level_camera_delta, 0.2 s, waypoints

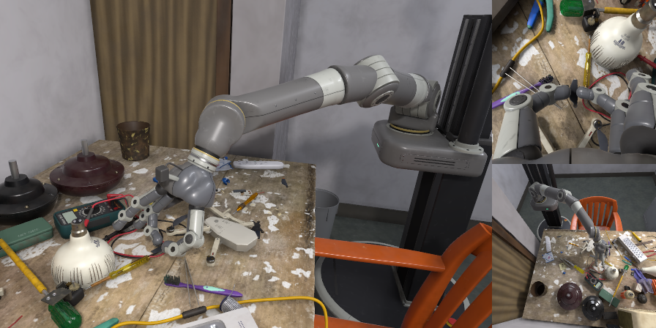R -146 428 577, -40 83 -38, -76 -7 65, 8, tips 0 -18 158, 30 100 174, 0 14 159, -30 110 168. Camera 473, 2 39 92, 100 -5 0

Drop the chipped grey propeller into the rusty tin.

R499495500499500500492t500502499i500507496m500498499r500498501
